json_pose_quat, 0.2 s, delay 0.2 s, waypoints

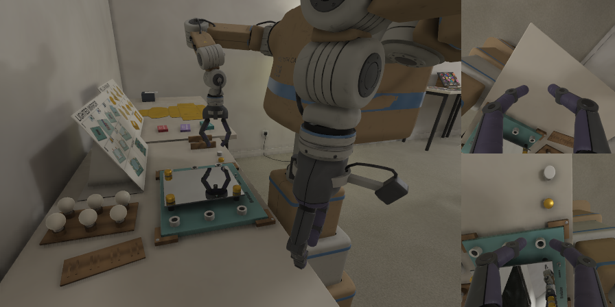R 255 -234 104, 0 0 -100, -98 17 0, 36, tips 0 -27 146, 0 26 146. L 244 381 171, 0 0 -100, 77 64 0, 30, tips 0 24 146, 0 -23 147. Base. Camera 417 606 425, -23 -89 -39, -97 25 1
{"right": {"position": [0.255, -0.234, 0.104], "rotation": [0.000, 0.643, -0.766, 0.001], "gripper": 0.036, "thumb": [0.000, -0.027, 0.146], "index": [0.000, 0.026, 0.146]}, "left": {"position": [0.244, 0.381, 0.171], "rotation": [0.002, -0.427, -0.904, 0.000], "gripper": 0.030, "thumb": [0.000, 0.024, 0.146], "index": [0.000, -0.023, 0.147]}, "base": [0.000, 0.000, 0.000]}

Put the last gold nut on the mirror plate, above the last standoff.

{"right": {"rotation": [0.000, 0.641, -0.767, 0.001], "gripper": 0.035}, "left": {"position": [0.244, 0.380, 0.171], "rotation": [0.001, -0.430, -0.903, 0.000]}, "base": [0.009, -0.019, -0.144]}
